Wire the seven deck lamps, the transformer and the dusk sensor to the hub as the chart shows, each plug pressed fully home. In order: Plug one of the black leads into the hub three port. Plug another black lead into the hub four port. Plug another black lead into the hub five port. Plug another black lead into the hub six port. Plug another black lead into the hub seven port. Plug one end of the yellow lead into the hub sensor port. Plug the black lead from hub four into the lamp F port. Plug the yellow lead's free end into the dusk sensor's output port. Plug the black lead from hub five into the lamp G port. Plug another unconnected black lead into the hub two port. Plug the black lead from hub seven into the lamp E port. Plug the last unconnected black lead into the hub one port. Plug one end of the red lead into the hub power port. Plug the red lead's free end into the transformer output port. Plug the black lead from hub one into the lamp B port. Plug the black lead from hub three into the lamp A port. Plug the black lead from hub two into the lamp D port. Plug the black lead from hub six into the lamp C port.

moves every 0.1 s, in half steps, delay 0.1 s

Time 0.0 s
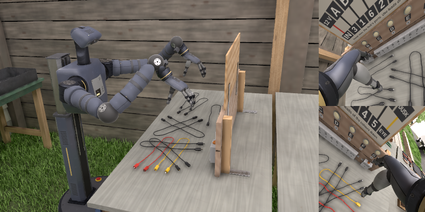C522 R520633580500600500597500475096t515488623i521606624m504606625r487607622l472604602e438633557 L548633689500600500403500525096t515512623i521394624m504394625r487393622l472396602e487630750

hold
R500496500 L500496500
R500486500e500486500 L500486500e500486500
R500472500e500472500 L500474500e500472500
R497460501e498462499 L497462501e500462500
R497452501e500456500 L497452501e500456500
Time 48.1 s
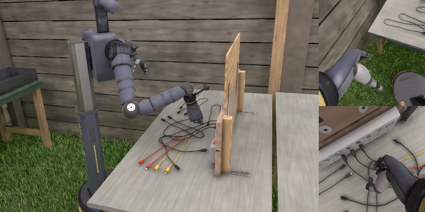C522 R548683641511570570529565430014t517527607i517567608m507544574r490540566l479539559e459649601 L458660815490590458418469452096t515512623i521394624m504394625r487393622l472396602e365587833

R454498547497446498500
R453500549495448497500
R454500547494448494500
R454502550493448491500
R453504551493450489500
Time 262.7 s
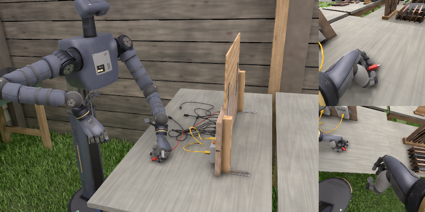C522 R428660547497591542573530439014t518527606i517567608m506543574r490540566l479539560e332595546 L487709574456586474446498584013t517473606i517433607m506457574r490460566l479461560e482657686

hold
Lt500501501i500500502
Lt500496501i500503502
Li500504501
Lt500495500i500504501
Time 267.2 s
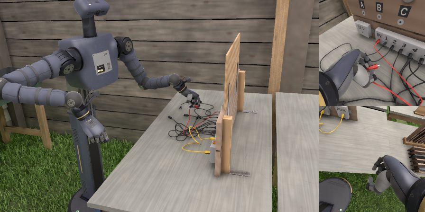C522 R428660547497591542573530439014t518527606i517567608m506543574r490540566l479539560e332595546 L551682675519589458423486437002t517466606i519443607m506455563r490457555l478458550e471658738

L573510592501456503500t502489494i502511495
L575510589501456503500t502490495i502509495
L577512585498458503500t502488493i502511494
L582514581499466502500t502485492i500513492e546482485
L585518576502474501500t502483490i502515491m500500501e550476490
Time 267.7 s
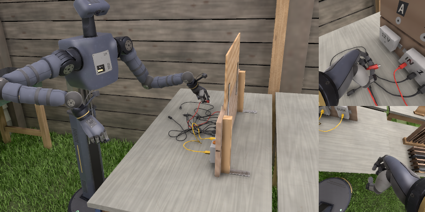C522 R428660547498591542573530439014t518527606i517567608m506543574r490540566l479539560e332595546 L572684700531589467456483412002t518466606i520443607m506455562r490457555l478458550e478656734

L580528561500486500500t502481489i503517490
L569540544500494500500t503479487i503518488
L551540523i504519488
L530532508
L512518500t502478487
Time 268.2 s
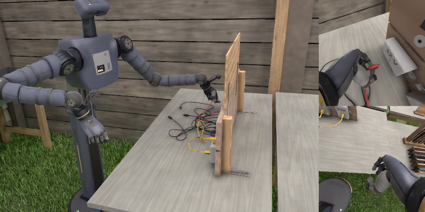C522 R428660547497591542573530439014t518527606i517567608m506543574r490540566l479539560e332595546 L591693715534589471468482407002t518466606i519443607m506455563r490457555l478458550e489651730

Lt502480488i504517489
L500500500t502484491i503514492m500500499
Lt501489494i502510495r500499499
Lt501489495i502509496
L503500499r499500500
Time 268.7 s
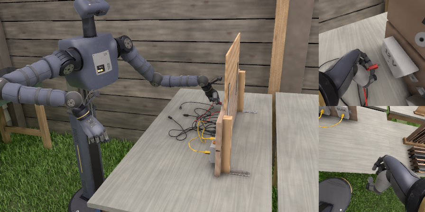C522 R428660547497591542573530439014t518527606i517567608m506543574r490540566l479539560e332595546 L593695715535589472468483407002t518466606i519443607m506455562r490457555l478458550e490650729

L512502495i501509495r500501501
L523504493
L528504491
L527502490
L520498493
